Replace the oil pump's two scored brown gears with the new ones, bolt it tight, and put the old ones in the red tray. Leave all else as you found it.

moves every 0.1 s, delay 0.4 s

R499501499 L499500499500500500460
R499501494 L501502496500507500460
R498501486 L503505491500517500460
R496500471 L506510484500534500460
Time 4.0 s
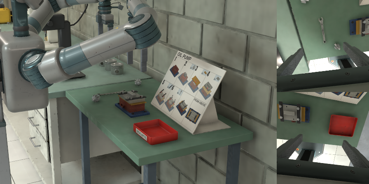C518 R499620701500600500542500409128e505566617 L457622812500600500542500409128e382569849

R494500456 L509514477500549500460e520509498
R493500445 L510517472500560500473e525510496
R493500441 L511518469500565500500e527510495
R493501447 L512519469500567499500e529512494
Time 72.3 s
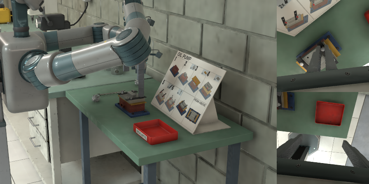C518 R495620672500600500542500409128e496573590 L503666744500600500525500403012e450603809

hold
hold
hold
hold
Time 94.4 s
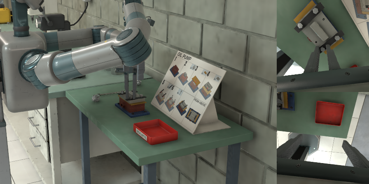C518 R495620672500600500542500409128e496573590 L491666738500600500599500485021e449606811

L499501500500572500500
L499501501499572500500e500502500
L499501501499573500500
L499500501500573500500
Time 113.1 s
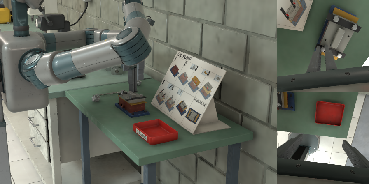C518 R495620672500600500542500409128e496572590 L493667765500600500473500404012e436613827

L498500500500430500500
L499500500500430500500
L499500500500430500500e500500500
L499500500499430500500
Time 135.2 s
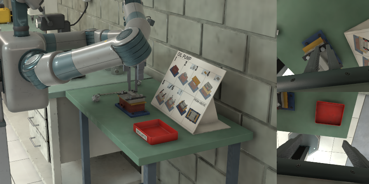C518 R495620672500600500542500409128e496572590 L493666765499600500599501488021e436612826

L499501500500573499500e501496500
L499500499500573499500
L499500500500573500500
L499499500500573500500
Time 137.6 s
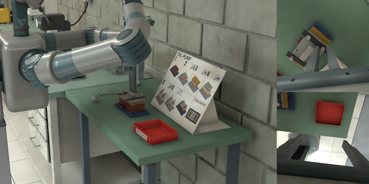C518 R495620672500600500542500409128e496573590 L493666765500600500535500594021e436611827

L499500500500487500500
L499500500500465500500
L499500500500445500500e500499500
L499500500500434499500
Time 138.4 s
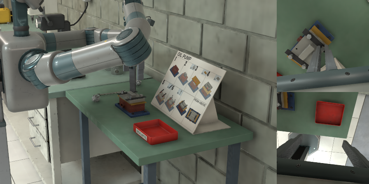C518 R495620672500600500542500409128e496573590 L493666765500600500489500599012e436611827

L499500500500429500500
L499500500500429500500
L499500500500429500500e502498498
L499500500500430500500
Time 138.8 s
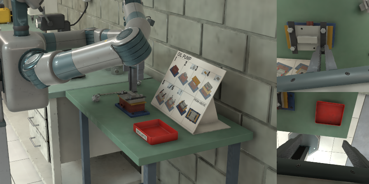C518 R495620672500600500542500409128e496573590 L493666765500600500425500567012e436612827

L499500500500430500500
L499500500500429500500
L499500500500429500500e501498499
L499500500500429500500
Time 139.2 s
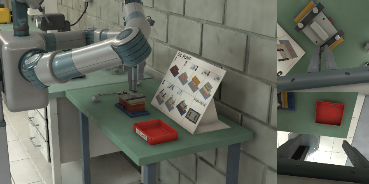C518 R495620672500600500542500409128e496573590 L493666765500600500402500479012e436612827

L499500500500429500500
L499500500500429500500
L499500500500429500500
L499500500500429500500e501500499
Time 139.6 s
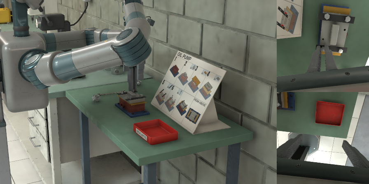C518 R495620672500600500542500409128e496573590 L493666765500600500441500420012e436612827

L499499500500429500500
L499498500500429500500
L499497500500442500500
L499498500500464500500e501497499
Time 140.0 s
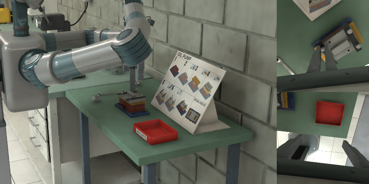C518 R495620672500600500542500409128e496573590 L493666765500600500530500405012e436612826

hold
hold
hold
hold
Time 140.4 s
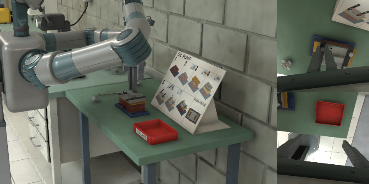C518 R495620672500600500542500409128e496573590 L493665765500600500582500443012e436612826

L499501501500500500510
L499501501500500500509
hold
hold
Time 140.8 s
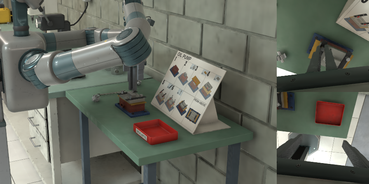C518 R495620672500600500542500409128e496573590 L493665765500600500586500449014e436612826

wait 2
L499495500
L499490499500502500515
L498487497499514500500
L498489494500528500500
L498494490500544500500
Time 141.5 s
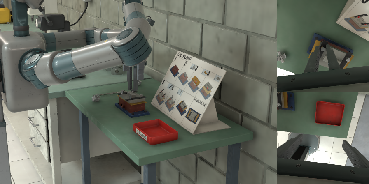C518 R495620672500600500542500409128e496573590 L493665765499600500586501449021e436612826

L498498487500554499500
L498500486500560500500
L497501486500562500500e506497494
L498501486500563500500
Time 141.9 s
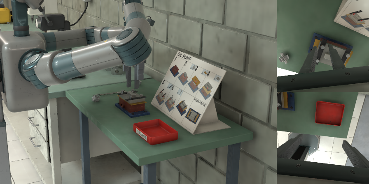C518 R495620672500600500542500409128e496573590 L493661764499600500575500434036e437610825

L498502487500563500500
L498502487500563500500
L497502487500563500500
L497503487500563500500
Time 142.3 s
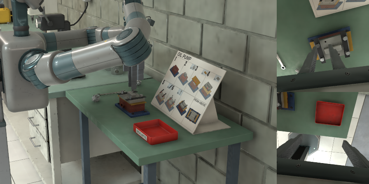C518 R495620672500600500542500409128e496573590 L492661759500600500515500401036e440609823

L498504488500560500500
L498508491500544500500
L498512493499526500500
L498514496499511500500
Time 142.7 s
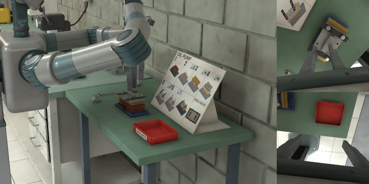C518 R495620672500600500542500409128e496573590 L492662754500600501436500423036e442610820

L499512499
L499508500
hold
hold
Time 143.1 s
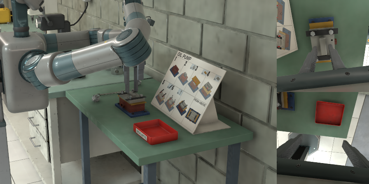C518 R495620672500600500542500409128e496573590 L492665751500600500411500454036e443613819

hold
L499501501
L499503501
L499505500
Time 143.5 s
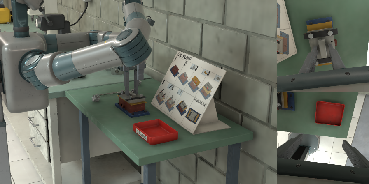C518 R495620672500600500542500409128e496573590 L492667751500600500411500455036e443614819

L499506500
L499505500
L499505500
L498505500
L499501500
hold
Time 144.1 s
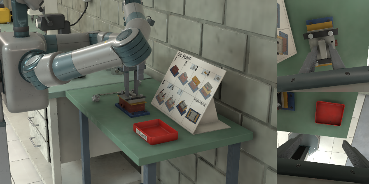C518 R495620672500600500542500409128e496573590 L492668751500600500411500455036e443615819

hold
hold
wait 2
L499501500500500500464
hold
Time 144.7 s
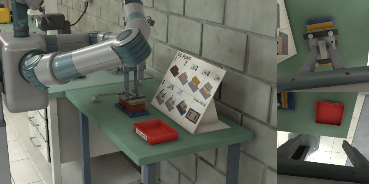C518 R495620672500600500542500409128e496573590 L492668751500600500411500455036e443615819

L498501500
hold
hold
hold
L498496500
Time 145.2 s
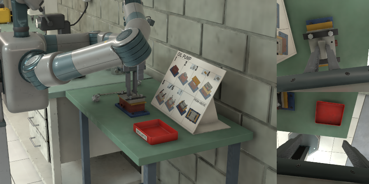C518 R495620672500600500542500409128e496573590 L492668751500600500411500455021e443615819

L498491500
L499483500e501480500
Re500499501 L499477501e500470501
L500475504e498470503
L501475511e494477507
L504482530
L507489549
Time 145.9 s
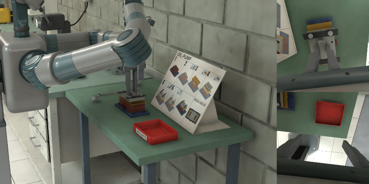C518 R495620672500600500542500409128e496573590 L492664751500600500411500455021e443610819

L510495563
L511498568
L513501567
L516504565
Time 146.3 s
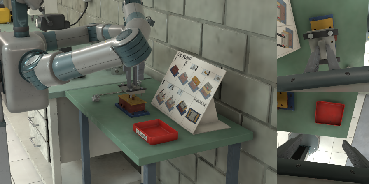C518 R495620672500600500542500409128e496573590 L494658762500600500411500455021e439605823

L522512559
L528520554e497507503
L534528548e505509497
L538533544501500499500
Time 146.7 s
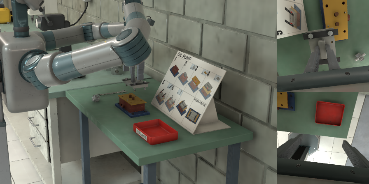C518 R495620672500600500542500409128e496573590 L499659785499600499411499455021e431606832

L538535540
L535535535
L524530524
L514524513
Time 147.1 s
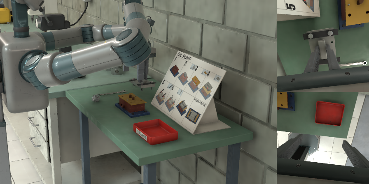C518 R495620672500600500542500409128e496573590 L510668801499600499411499455021e431609832

L505519504
L501516500
L499511499
L499507499
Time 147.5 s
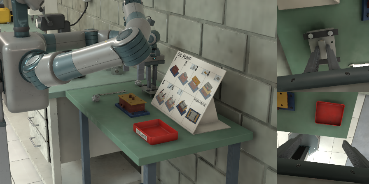C518 R496620672500600500542500409128e496573590 L518678810499600500411499455021e435615828

hold
L499500499
hold
hold
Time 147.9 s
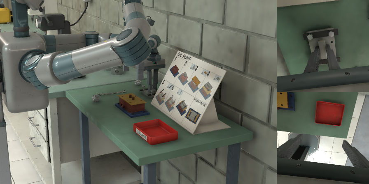C518 R495620672500600500542500409128e496573590 L518683810500600500411500455021e435617827

hold
L499501500500500500515
hold
hold
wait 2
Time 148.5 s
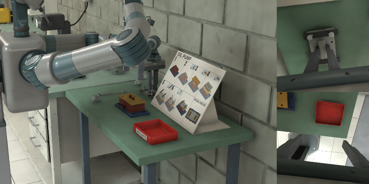C518 R495620672500600500542500409128e496573590 L518683810500600500411500455036e435617827

hold
L499496500
L499490500
L499481500
L498475498500500500540
L493472492500500500540e498482503
L487473484500500500540
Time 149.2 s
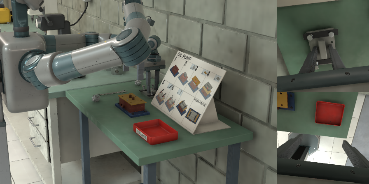C518 R495620672500600500542500409128e496573590 L518682810500600500411500455036e435617827

L476477472500500500520
L469481461
L465485452
L466489447
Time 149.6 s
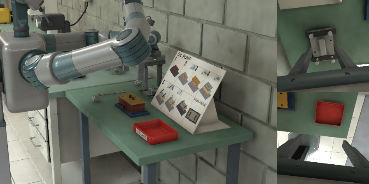C518 R495620672500600500542500409128e496574590 L518674808500600500411500455076e435612828

L470493444
L473497442
L476499439e514497487
L477500439e516497483
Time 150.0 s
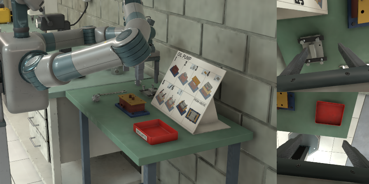C518 R495620672500600500542500409128e496574590 L508668795501600501411501455096e431610831

L478500438
L479501440
L481505448
L485509460
